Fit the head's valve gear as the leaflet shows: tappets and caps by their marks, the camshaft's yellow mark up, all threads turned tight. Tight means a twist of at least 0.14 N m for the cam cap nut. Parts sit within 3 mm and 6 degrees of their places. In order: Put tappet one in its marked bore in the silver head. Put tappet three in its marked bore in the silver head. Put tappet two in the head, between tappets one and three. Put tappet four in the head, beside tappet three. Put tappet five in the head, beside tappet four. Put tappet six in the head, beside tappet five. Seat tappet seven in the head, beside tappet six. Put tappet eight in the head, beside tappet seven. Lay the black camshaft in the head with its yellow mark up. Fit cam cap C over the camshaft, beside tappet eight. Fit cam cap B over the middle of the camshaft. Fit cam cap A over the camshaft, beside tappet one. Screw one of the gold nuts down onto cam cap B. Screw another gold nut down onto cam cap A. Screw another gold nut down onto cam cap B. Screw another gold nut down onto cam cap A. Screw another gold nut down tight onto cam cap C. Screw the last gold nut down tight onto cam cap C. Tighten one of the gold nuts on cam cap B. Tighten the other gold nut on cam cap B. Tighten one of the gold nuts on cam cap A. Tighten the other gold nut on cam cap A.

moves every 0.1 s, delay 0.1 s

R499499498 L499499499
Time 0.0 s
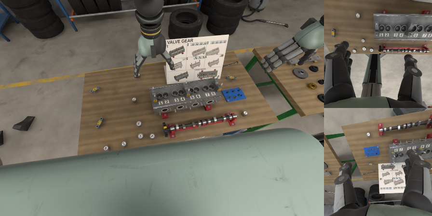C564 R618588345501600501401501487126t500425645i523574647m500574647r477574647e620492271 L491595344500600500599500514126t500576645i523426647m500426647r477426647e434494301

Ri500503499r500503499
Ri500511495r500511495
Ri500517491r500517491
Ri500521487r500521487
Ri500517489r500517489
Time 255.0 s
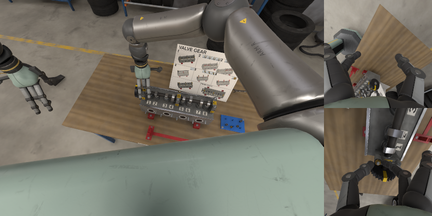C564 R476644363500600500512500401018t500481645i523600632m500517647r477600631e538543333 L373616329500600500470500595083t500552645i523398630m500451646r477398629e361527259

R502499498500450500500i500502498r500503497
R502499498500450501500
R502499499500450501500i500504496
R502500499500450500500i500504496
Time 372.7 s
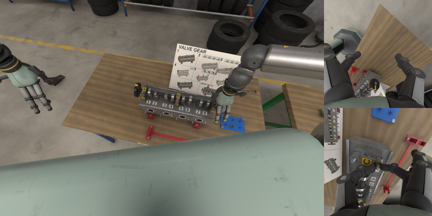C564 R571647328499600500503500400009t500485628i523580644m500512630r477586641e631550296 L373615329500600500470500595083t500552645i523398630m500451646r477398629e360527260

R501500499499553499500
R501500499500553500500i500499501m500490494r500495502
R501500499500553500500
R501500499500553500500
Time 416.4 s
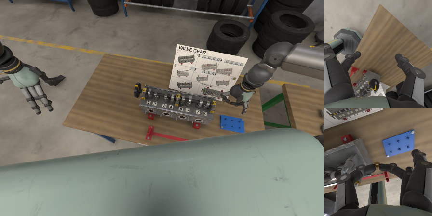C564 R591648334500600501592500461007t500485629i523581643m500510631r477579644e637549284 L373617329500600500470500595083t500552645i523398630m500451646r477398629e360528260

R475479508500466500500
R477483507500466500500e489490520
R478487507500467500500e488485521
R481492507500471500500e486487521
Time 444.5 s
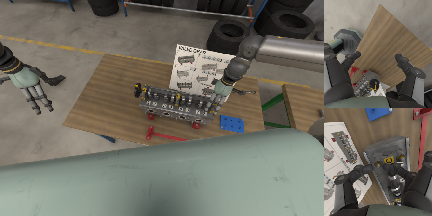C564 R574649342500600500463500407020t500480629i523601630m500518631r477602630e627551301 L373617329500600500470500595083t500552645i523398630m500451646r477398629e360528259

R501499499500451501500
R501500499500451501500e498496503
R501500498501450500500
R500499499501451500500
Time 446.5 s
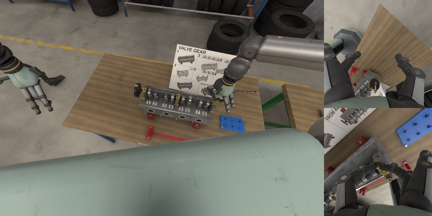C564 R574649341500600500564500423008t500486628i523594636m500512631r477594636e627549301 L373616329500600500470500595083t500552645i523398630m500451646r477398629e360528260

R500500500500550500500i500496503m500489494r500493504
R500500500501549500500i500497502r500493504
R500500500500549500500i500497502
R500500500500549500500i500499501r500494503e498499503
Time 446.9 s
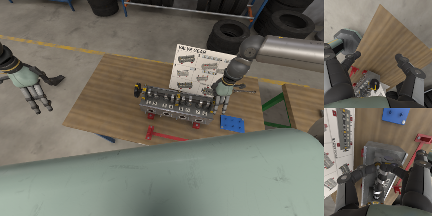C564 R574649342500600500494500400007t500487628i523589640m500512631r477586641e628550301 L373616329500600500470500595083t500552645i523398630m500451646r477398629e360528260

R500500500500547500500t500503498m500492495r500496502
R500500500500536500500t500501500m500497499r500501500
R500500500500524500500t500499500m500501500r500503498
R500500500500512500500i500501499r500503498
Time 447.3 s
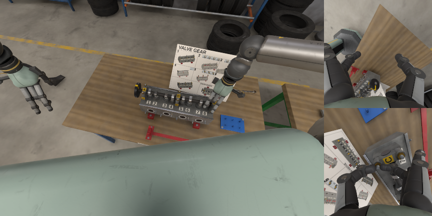C564 R574648342500600500438500421007t500487628i523588641m500512631r477583643e628550300 L373616329500600500470500595083t500552645i523398630m500451646r477398629e360528260

Rt500498500m500501500
Rm500501500
Rt500496500m500503500
Rt500496500m500505500
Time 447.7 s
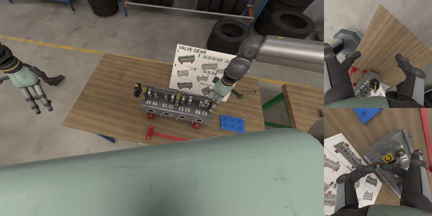C564 R574649342500600500433500426011t500485628i523585642m500514631r477585641e628551300 L373616329500600500470500595083t500552645i523398630m500451646r477398629e360528259

hold
Rr500507496
Ri500510493m500501500r500511493
R500498498500496500500t500499501i500517488r500513491
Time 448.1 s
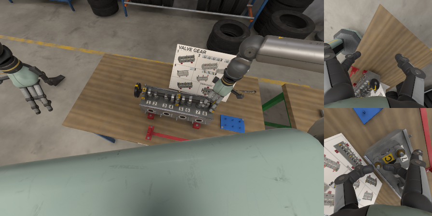C564 R574649342500600500433500425019t500482628i523585643m500518631r477588640e628551300 L373616329500600500470500595083t500552645i523398630m500451646r477398629e360528259

R501496498500489499500r500510492
R501496498500476499500r500507494
R500498498500462500500i500507494r500505496
R500499498500454500500
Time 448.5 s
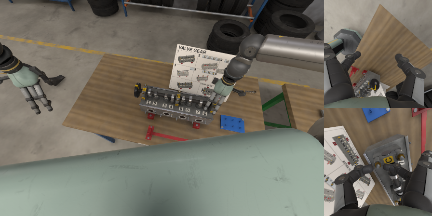C564 R574648341501600500455500411020t500481629i523599632m500518631r477600631e628550300 L373616329500600500470500595083t500552645i523398630m500451646r477398629e360528259

R501499499500452500500m500499500e498495503
R501499499500451500500
R500499500500451501500
R500500499500451501500
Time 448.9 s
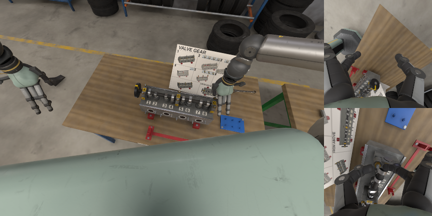C564 R574648341501600500526500403019t500481629i523603629m500518631r477603629e627549301 L373616329500600500470500595083t500552645i523398630m500451646r477398629e360528259

R500499499500451500500
R500499499500450500500
R500499499500450500500e498494503
R501500499500458500500t500503500m500496500
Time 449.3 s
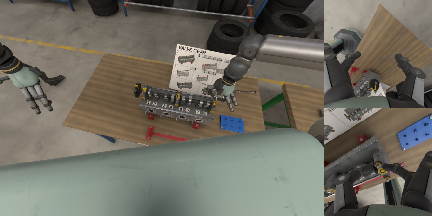C564 R574648341500600500584500446019t500481629i523603629m500517631r477603629e627549301 L373616329500600500470500595083t500552645i523398630m500451646r477398629e360528259

R501502499500470500500t500505500m500495500
R500502498500483500500m500495500
R500501499t500504500m500494500
Rt500504500m500494500
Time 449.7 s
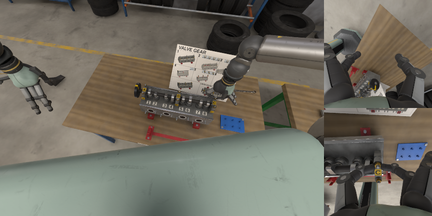C564 R574649341501600500598499483011t500485629i523603629m500513631r477603629e627548301 L373616329500600500470500595083t500552645i523398630m500451646r477398629e360528259

Rm500500499
R500499499t500502498m500494496r500499501
Ri500498501r500497502
Rt500502498i500498502m500493497
R500500499500502500500i500498502r500497502
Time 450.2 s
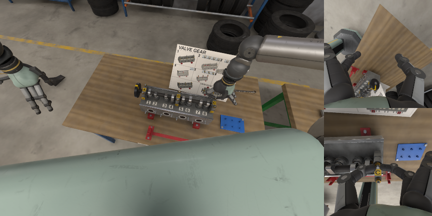C564 R574649341501600500598499482007t500486629i523601630m500512630r477601631e627548301 L373616329500600500470500595083t500552645i523398630m500451646r477398629e360528259

R500500499500507500500t500503498i500496503m500492497r500497502
R500500499500510500500i500498502
R500500499500511500500t500504498m500491496r500498502
R500500499500511500500t500505497i500497502m500490495
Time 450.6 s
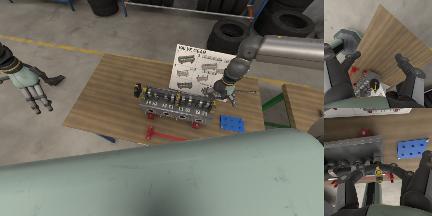C564 R574649341501600500596499472007t500486629i523599633m500511631r477597633e627548301 L373616329500600500470500595083t500552645i523398630m500451646r477398629e360528260

R500500499500511500500i500499501r500498502
R500500499500511500500m500489494r500497502
R500500499500511500500t500506496i500498501m500488494r500497502
R500500499500511500500t500507496i500499500m500487493
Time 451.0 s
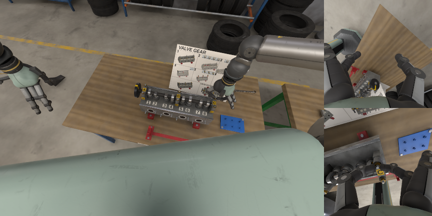C564 R574649341500600500589499454007t500486629i523598634m500511631r477595635e627549301 L373616329500600500470500595083t500552645i523398630m500451646r477398629e360528260

R500500499500511500500
R500500499501511500500t500508495i500497502m500486492r500499501
R500500499501511500500
R500500500500511500500m500485491r500498501
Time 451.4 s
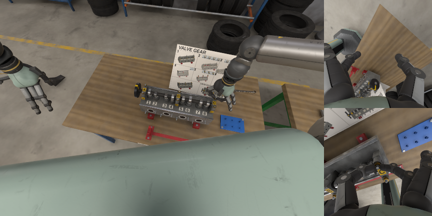C564 R574649341500600500581500442007t500486629i523595635m500511631r477594636e627549301 L373616329500600500470500595083t500552645i523398630m500451646r477398629e360528260

R500500500500511500500
R500500500500511500500t500509494i500498501m500483490r500498501
R500500500500511500500
R500500500500511500500t500510494i500498501m500482489r500499501
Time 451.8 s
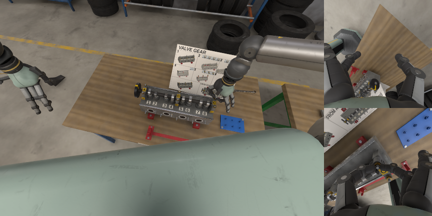C564 R574649341500600500569500427007t500486629i523591637m500511631r477592637e627549301 L373616329500600500470500595083t500552645i523398630m500451646r477398629e360528260

R500500500500511500500
R500500500500508500500t500511493i500499501m500480488r500499501
hold
Rt500512492i500499501m500479486r500498501
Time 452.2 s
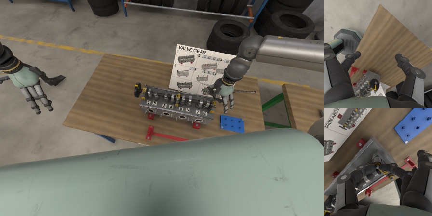C564 R574649341500600500560500420007t500486629i523591638m500511631r477591638e627550301 L373616329500600500470500595083t500552645i523398630m500451646r477398629e360528260

hold
Rt500513492i500498501m500478485r500498501
R500500500500503500500
R500500500500509500500t500514490i500498501m500477483r500499501
R500500500500513500500e498497503
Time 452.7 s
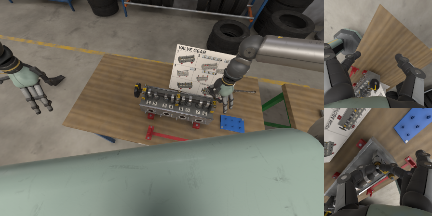C564 R574649341500600500557499418007t500486629i523588639m500511631r477589639e627550301 L373616329500600500470500595083t500552645i523398630m500451646r477398629e360528260

R500500500501514500500t500515490i500499501m500475482r500498501
R500500500501514500500
R500500500500514500500t500515489i500498501m500474480r500498501
R500500500500514500500
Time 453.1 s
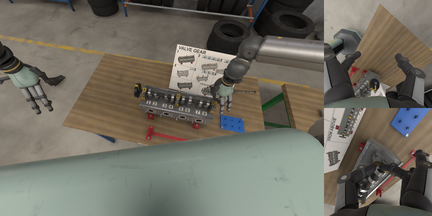C564 R574649341500600500539500408007t500486629i523588640m500511631r477587640e627549301 L373617329500600500470500595083t500552645i523398630m500451646r477398629e360528260

R501500500500514500500t500516488i500498501m500473479r500499501
R501500499500514500500
R501500499500514500500t500517488i500499501m500472478r500499501
R501500500500511500500
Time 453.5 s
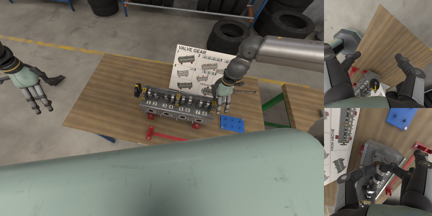C564 R574649341500600500519500402007t500486629i523585641m500511631r477586641e628550301 L373617329500600500470500595083t500552645i523398630m500451646r477398629e361528260

Rt500518486i500499501m500471476r500498501
hold
Rt500519486i500498501m500470475r500498501
hold
Rt500519485i500498501m500469473r500499501
hold
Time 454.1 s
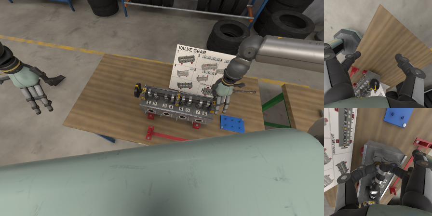C564 R574649341500600500512500401007t500487629i523583643m500511631r477584642e628550301 L373617329500600500470500595083t500552645i523398630m500451646r477398629e361528260

R501500499500503500500t500520484i500498501m500468472r500498501
R501500499500508500500
R501500499500512500500t500521483m500467470
R501500499500513500500
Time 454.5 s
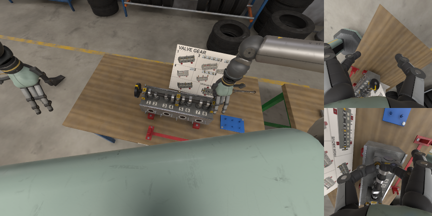C564 R574649341500600500505500400006t500487629i523582643m500511631r477582643e628550301 L373617329500600500470500595083t500552645i523398630m500451646r477398629e360528260

R501500499500510500500i500498501m500466469r500499500
R501500499500505500500
Rt500522482m500465467r500498501
hold
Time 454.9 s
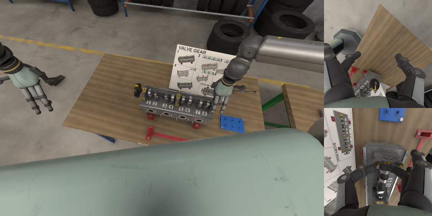C564 R574649341500600500494500400006t500486629i523580644m500511631r477580644e628551301 L373617329500600500470500595083t500552645i523398630m500451646r477398629e361528260

Rt500523480i500498501m500465465r500498501
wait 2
Rt500513491m500478485
Rt500499500i500501499m500499500r500501500
Rm500500501
Rt500499500m500501500
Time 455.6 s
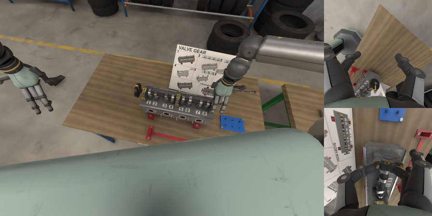C564 R574649341500600500494500400007t500486629i523579645m500511631r477579645e628551301 L373617329500600500470500595083t500552645i523398630m500451646r477398629e361528260

Rt500499500i500501500
Rt500498500m500502500
Rt500494500i500501500m500506500r500501499
Rt500491500i500511494m500510499r500512493
Rt500494500i500514492m500508499r500516490
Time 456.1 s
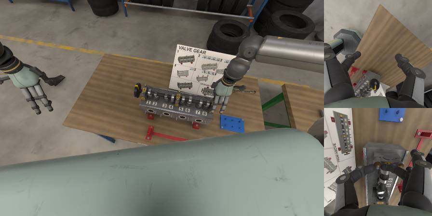C564 R574649341500600500493500400014t500483629i523581644m500515631r477580644e628551300 L373617329500600500470500595083t500552645i523398630m500451646r477398629e360528259

Rt500497500i500513492m500504499
Ri500511492r500512491
Ri500508493m500499500r500509493
R499493500i500507494
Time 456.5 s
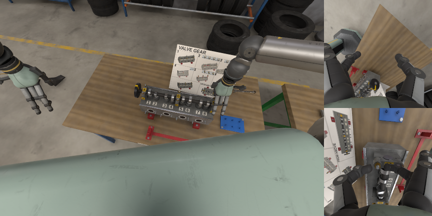C564 R574649341500600500493500400024t500478629i523596635m500520630r477597634e628551301 L373617329500600500470500595083t500552645i523398630m500451646r477398629e360528259

R496483500i500505496r500504497e499490502
R485478502500498500500e491483512
R469481506500495500500e478478526
R456487509500493500500e468482535
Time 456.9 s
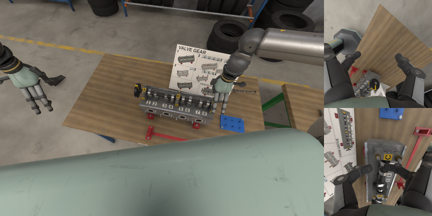C564 R569642342500600500495500400023t500478629i523603629m500520630r477602629e626547302 L373616329500600500470500595083t500552645i523398630m500451646r477398629e360528260

R449494511500492500500e463491537
R447498511500492500500e459496536
R447499510500492500500e452490535
R449498510500492500500e451489531
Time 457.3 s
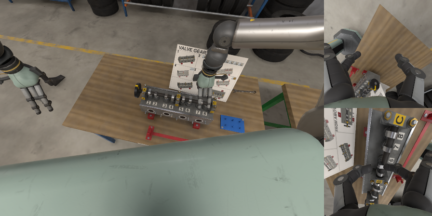C564 R547640347500600500507500400023t500478629i523602629m500520630r477602629e611541317 L373617329500600500470500595083t500552645i523398630m500451646r477398629e361528259

R452498510501493500500e455494525
R460501507501494501500e462500518
R472503505500496501500
R486503503500498500500
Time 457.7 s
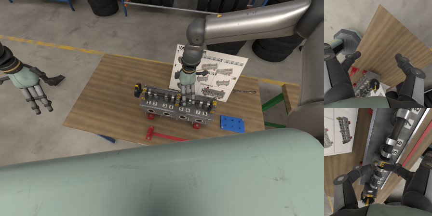C564 R528640351500600500517500401023t500478629i523602629m500520630r477602629e592538328 L373617329500600500470500595083t500552645i523398630m500451646r477398629e361528259

R496502501
R500500499
hold
R501499499
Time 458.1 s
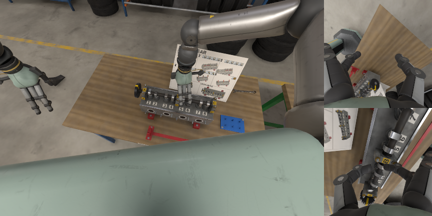C564 R525641352500600500518500402023t500478629i523602629m500520630r477602629e587539330 L373617329500600500470500595083t500552645i523398630m500451646r477398629e361528259

hold
hold
R502499500
hold
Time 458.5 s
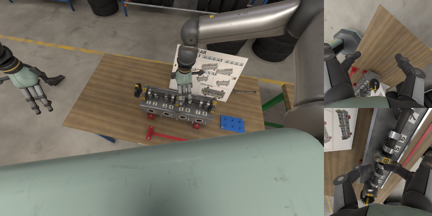C564 R525641352500600500518500402023t500478629i523602629m500520630r477602629e588539330 L373617329500600500470500595083t500552645i523398630m500451646r477398629e361528259

R502499499
hold
hold
R500508499t500502500m500498500
R500517499500500501500t500502499m500497499
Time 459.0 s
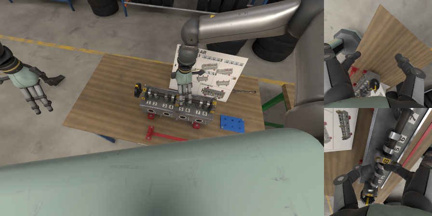C564 R525641352500600500518500402023t500478629i523602629m500520630r477602629e588539330 L373617329500600500470500595083t500552645i523398630m500451646r477398629e361528259

R500519499t500506497i500498502m500491496r500496503
R501516499t500501500i500500499m500499500r500500499
R501509499t500504499i500499501m500494498r500498502
Rt500499501i500502498m500504502r500503498
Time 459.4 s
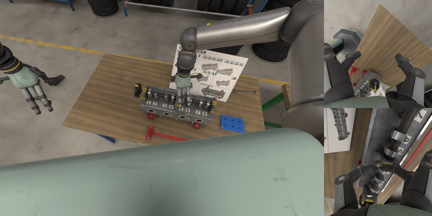C564 R524648352500600500518500402014t500482627i523601630m500514628r477600631e587543330 L373617329500600500470500595083t500552645i523398630m500451646r477398629e361528259

Rt500499501
Rt500500501i500502498m500501502
Rt500504501i500502498m500496501
Rt500505500
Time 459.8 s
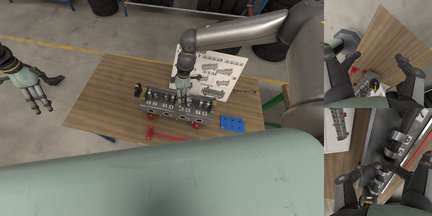C564 R525649352500600500518500402017t500481629i523601631m500517630r477603629e587544331 L373617329500600500470500595083t500552645i523398630m500451646r477398629e361528259

Rt500505500m500495500
Rt500504500m500499500
Rt500499500
Rt500508494i500501499m500485490r500498502
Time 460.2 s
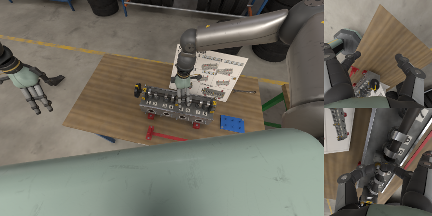C564 R525649352500600500518500402009t500486629i523600631m500513631r477603629e587544330 L373617329500600500470500595083t500552645i523398630m500451646r477398629e361528259

Rt500516487i500498502m500472477r500495504
Rt500522481i500495504m500466467r500492506
Rt500522482i500493505m500466468r500493505
Rt500523482i500493505m500465467r500494505
Ri500493505r500493504
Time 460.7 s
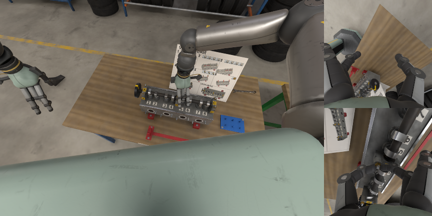C564 R525649352500600500518500402007t500487628i523594636m500512630r477595635e587544330 L373617329500600500470500595083t500552645i523398630m500451646r477398629e361528259

Ri500493504r500493504
Ri500493504r500493504
Rr500493504
R501500499500501500500i500494503r500493504
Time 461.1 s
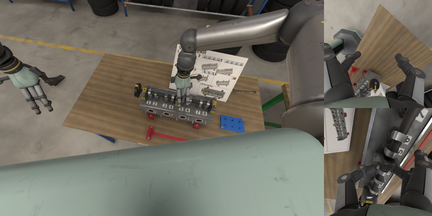C564 R525649352500600500518500402006t500487628i523586641m500512631r477587640e587544331 L373617329500600500470500595083t500552645i523398630m500451646r477398629e361528259

R501500499500507500500r500493504
R501500499500513500500i500495502r500494503
R501500499500516500500i500496502
R501500499500517500500
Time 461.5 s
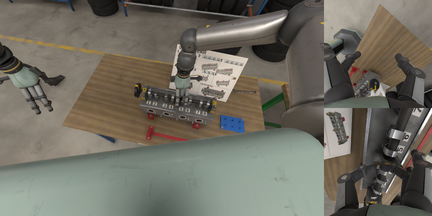C564 R525649352500600500505500400006t500487628i523580644m500512631r477580644e587545330 L373617329500600500470500595083t500552645i523398630m500451646r477398629e361528259

R501500499500517500500
R501500499500517500500
R501500499500518500500
R501500499500517500500
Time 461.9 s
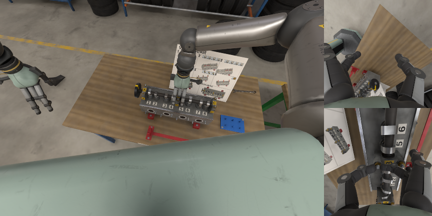C564 R525649352500600500479500402006t500487628i523578645m500512631r477578645e587546330 L373617329500600500470500595083t500552645i523398630m500451646r477398629e361528259

R501500499500517500500
R501500499500517500500
R501500499500517500500e499502500
R501500499500516500500
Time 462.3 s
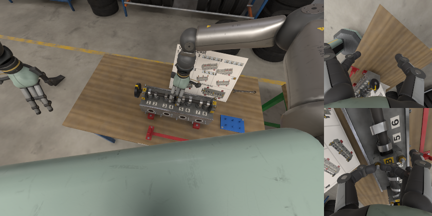C564 R525649352500600500454500411006t500487628i523578645m500512631r477578645e588548330 L373617329500600500470500595083t500552645i523398630m500451646r477398629e361528259

R501500499500510500500
hold
hold
R501500499500504500500
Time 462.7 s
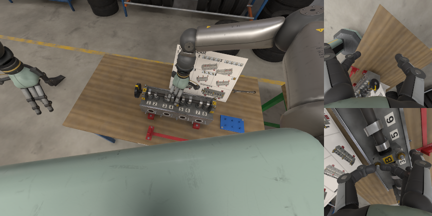C564 R525649352500600500444500417006t500487629i523578645m500512631r477578645e588549330 L373617329500600500470500595083t500552645i523398630m500451646r477398629e361528259

R501500499500509500500
R501500499500511501500
R501500499500511500500
R500500499500511500500
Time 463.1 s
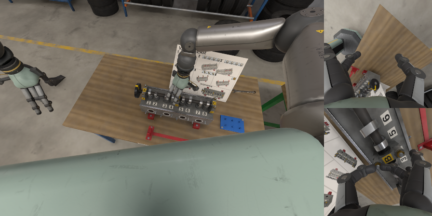C564 R525649352499600500433499425006t500487628i523578645m500512631r477578645e588550330 L373617329500600500470500595083t500552645i523398630m500451646r477398629e361528259

R500500499500510500500
R500500499500506500500
hold
hold
